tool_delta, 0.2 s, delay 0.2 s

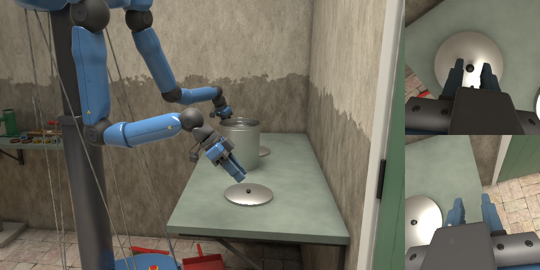R 104 414 982, 65 74 -17, -25 0 -97, 30. L 136 506 1917, 33 91 24, 60 0 -80, 30. Base. Camera 584, -1 28 96, 100 3 0

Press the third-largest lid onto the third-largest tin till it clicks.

R500500499500500500500 L496499506 B500500500
